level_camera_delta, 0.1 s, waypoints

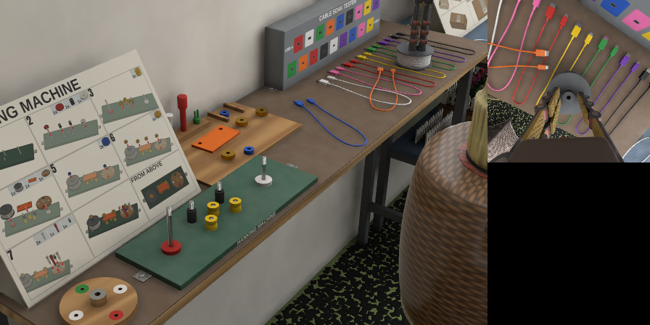R 469 693 1839, 0 100 0, 8 0 100, 36. Base. Camera 761, 0 51 86, 100 0 0

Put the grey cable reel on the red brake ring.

R499500500499500501464 B501499500
